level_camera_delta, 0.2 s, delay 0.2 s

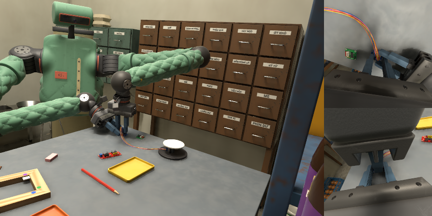R -147 363 956, 83 48 -29, -33 0 -94, 31. L -138 350 950, 4 99 12, -94 0 33, 25. Camera 378, 2 25 97, 100 -10 0

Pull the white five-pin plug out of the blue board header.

R501502499500500501469 L500505499500500500497
